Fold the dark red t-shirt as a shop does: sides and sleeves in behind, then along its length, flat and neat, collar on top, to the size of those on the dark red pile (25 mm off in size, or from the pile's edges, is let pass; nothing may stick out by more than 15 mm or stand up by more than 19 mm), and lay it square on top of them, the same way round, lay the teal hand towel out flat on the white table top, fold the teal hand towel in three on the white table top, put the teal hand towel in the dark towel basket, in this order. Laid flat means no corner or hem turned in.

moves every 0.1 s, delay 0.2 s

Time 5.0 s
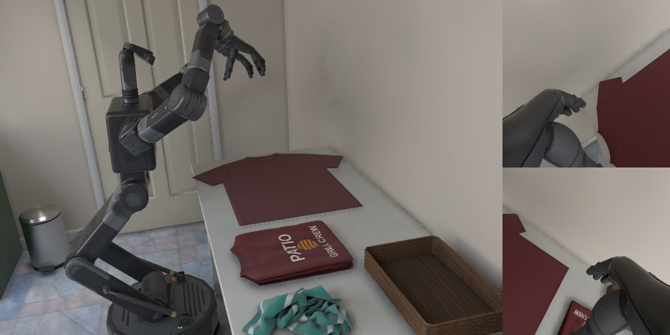C523 R488584656500600499598500518096t515488623i521606624m504606625r487607622l472604602e442595604 L478609770500600500402499482096t515512623i521394624m504394625r487393622l472396602e420612814

hold
R499503500500502500500t500501501i500499501m500498500r500498500l500499501 L497502500500502500500t500499500i500501500m500502500r500502500l500501501
R499509500500505500500t500507501i500493501m500493500r500493500l500495503e496502494 L496507501500505500500t500493501i500507501m500507500r500507500l500505503e494502508
R499515500500508500500t500511501i500488501m500488500r500488500l500492504e492502490 L493512500500508500500t500489501i500512501m500512500r500512500l500508504e489503514
R498519498500510499500t500514501i500486501m500488500r500488500l500492504e490502487 L491516499500510500500t500485501i500514501m500512500r500512500l500508504e484504516
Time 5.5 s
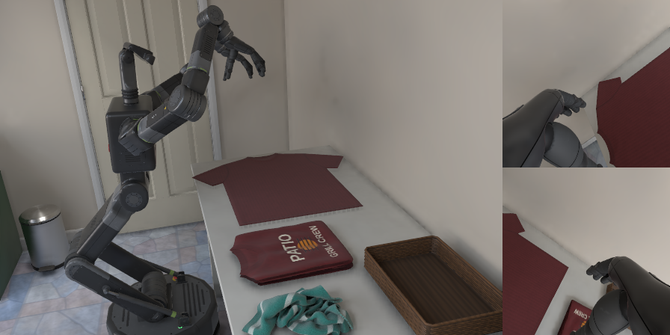C523 R488586655500600500599500516096t515489623i521604625m504605625r488605622l472604603e442595604 L477610769499600500401500484096t515511623i521396625m504395625r488394622l472396603e420612815

R498525498500512500500t500513500i500488500m500488500r500488500l501492504e489502486 L488520498500512500500t500487500i500512500m500512500r500512500l501508504e482508518
R498529497500514500500t500512500i500489500m500488500r500488500l501493503e487500486 L487523498500514500500t500488500i500511500m500512500r500512500l501507503e484513517
R499532498500515500500t500513500i500489500m500488500r500488500l501490502e487499488 L487524498499515500500t500487500i500511500m500512500r500512500l501510502
R499532498500515500500t500513500i500489500m500488500r500488500l500488501e487498490 L487525499499515500500t500487500i500512500m500512500r500512500l500512501
R499532498500515500500t500503500i500499500m500499500r500495500l500492500e491499493 L487525499500515500500t500497500i500501500m500501500r500505500l500508500
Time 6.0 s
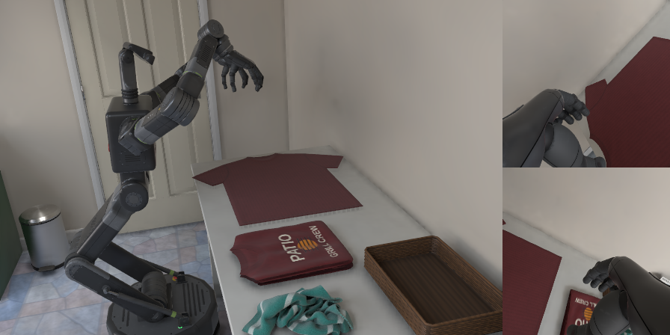C523 R488599654500600499600500495062t515508624i521585626m504586625r488586622l473591609e437596598 L473621768499600500400499506062t515492624i521415625m504414625r488414622l473409609e412615822

R499531498500515500500t501512498i500495499m500497499r500495500l499493500e496502495 L486524498500515500500t501488498i500505499m500503499r500505500l499507500
R499532497500515500500t500501500i500496500m500496500r500497500l500499500e499503497 L486525497500515500500t500499500i500503500m500504500r500503500l500501500
R498532497500515500500t500502500m500495500l500497500e497500497 L486525498500515500500t500498500m500505500l500503500
R498533497500515499500t499499500i500499500m500500501e499500499 L485525498500515500500i500501500m500500501e486521510
R498533498500515499500t500512498i500494499m500498499 L485526498499515500500t500488498i500506499m500502499r500501500
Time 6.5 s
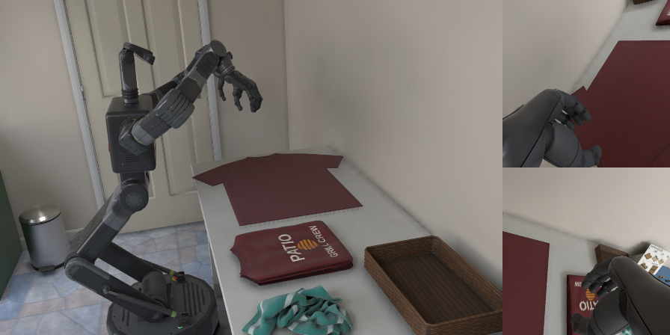C523 R488616653500600500595500468041t516520624i521575625m504577625r488576622l472579609e433596594 L466634767500600500405500532041t516479624i521425625m504423625r488424622l472421609e405625829

R499534498500515500500t500500501i500500499m500498500e505504502 L485526497499515500500t499500500i500501500m500502500
R499533498500515500500t500497501i500501500m500498500e503498504 L485525497500515500500i500499500m500502500
R498533498500515500500e504498505 L484526497500515500500
R498533497500515500500t500497500e507502505 L484526497500515500500
R497535497500515500500 L483527497500515500500
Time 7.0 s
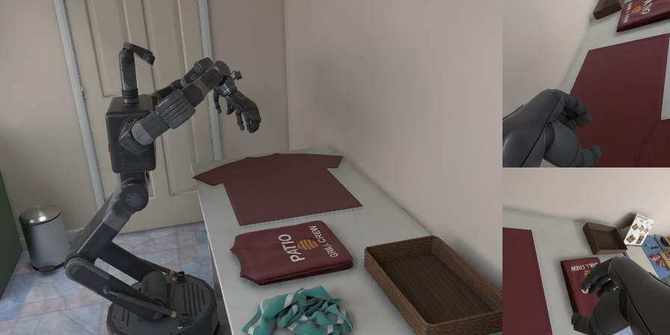C523 R488634652500600500582499443038t515521625i521574625m504574625r488575622l473577609e434597594 L458648765500600500418500557038t515479624i521426625m504426625r488425622l473423609e397635834

R497535497500515500500 L483525497500515500500
R495535497500515500500 L483526497500515500500
R494536497500515500500 L483527497500515501500
R493536497500515500500 L482527496500515501500
R492536496500515500500 L482527496500514500500
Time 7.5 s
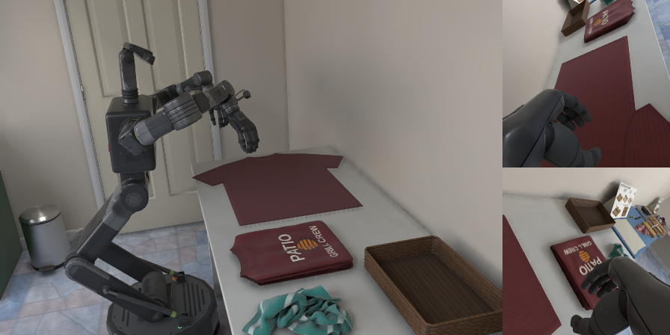C523 R486653650500600500564499423040t515519624i521574625m504575625r488575622l473577609e439600597 L450663764500600500437500578040t514480624i521426625m504426625r488425622l473423609e387641836

R491536496500515500500e511509506 L481527495499515500500
R490537496500515500500 L480527496500515500500
R489537496500515500500 L480527496500515500500
R489537496501515500500 L481527495500515500500
R490534497501514500500 L482525495500514500500
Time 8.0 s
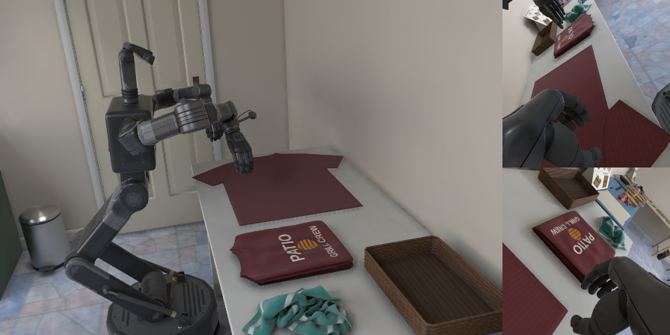C523 R481675648500600499538499407040t515519624i521574625m504575625r488575622l473577609e446607601 L439679761500600500462500593040t514480624i521426625m504426625r488425622l473423609e379645838

R491530497500512500500 L484522496500512500500
R493522497500509500500 L487516498500508500500
R495515498500506500500 L491511498500506500500
R497507499500503500500 L495505498
hold
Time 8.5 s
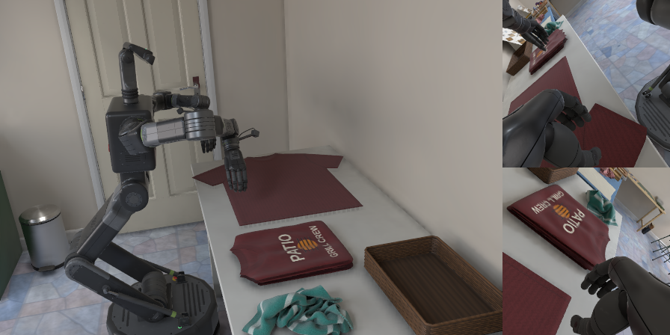C523 R477689647501600500520500402040t515519624i521574625m504575625r488575622l473577609e450613603 L432689760500600500480500598040t514480624i521426625m504426625r488425622l473423609e376647838

hold
L500499500
hold
hold
hold
R499498499
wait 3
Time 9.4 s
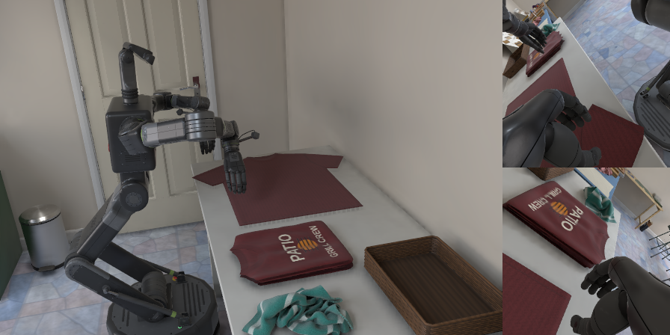C523 R477690647500600500518500402040t515519624i521574625m504575625r488575622l473577609e451614603 L432690759500600500482500598040t514480624i521426625m504426625r488425622l473423609e376648838

R499503499 L498502498
R499506498 L496505497
R498511496e501503501 L493510495
R497515495 L491514494
R497519495 L491518493
R497521495 L491521492
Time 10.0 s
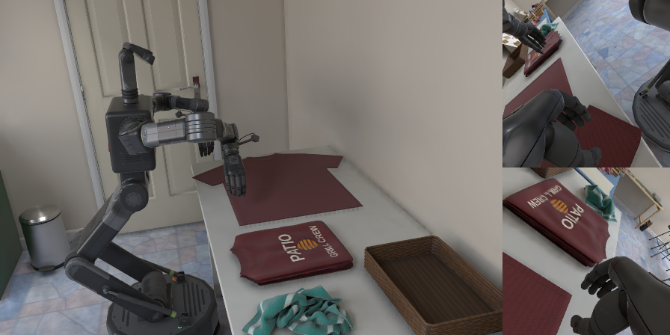C523 R476693646500600500518500402040t515519624i521574625m504575625r488575622l473577609e451615603 L430693758500600500482500598040t514480624i521426625m504426625r488425622l473423609e375648838

R497523496 L492523493
R498523497 L493523494e499503500
R499523498 L494523496e500504499
R500523499 L496522497
R499522500 L497522498
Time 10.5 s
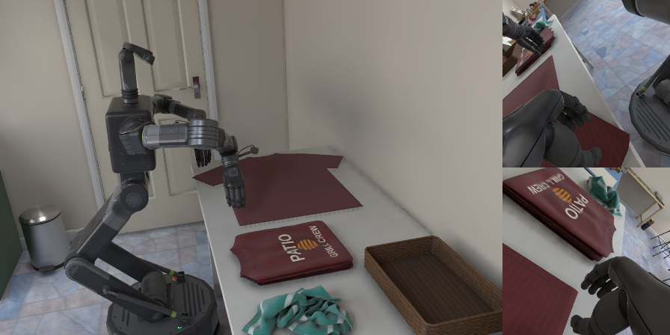C523 R475705644500600500518500402040t515519624i521574625m504575625r488575622l473577609e452621603 L426705754500600500482500598040t514480624i521426625m504426625r488425622l473423609e375651837

R499519500 L498519499
R500515499 L499515499
R500510500 L499510499
R499504500500500501500
L499501500
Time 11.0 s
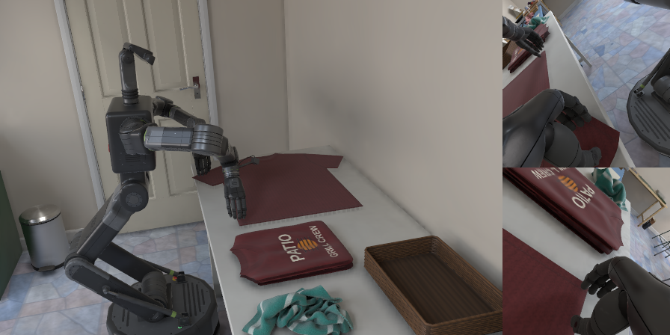C523 R475716644500600500518500402040t515519624i521574625m504575625r488575622l473577609e455627605 L425715754500600500482500598040t514480624i521426625m504426625r488425622l473423609e375655837

R500499499
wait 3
R500500500
R500501500 L500500500
L500501500
R499502500 L500502499
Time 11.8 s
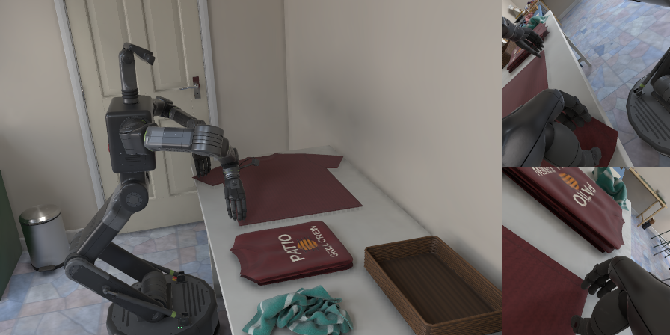C523 R475716644500600500518500402040t515519624i521574625m504575625r488575622l473577609e455627605 L424716754500600500482500598040t514480624i521426625m504426625r488425622l473423609e374655837

R499502500 L500502499
R500502500 L500502500
R500502500 L500502500
L499502500
R499502499 L499502500
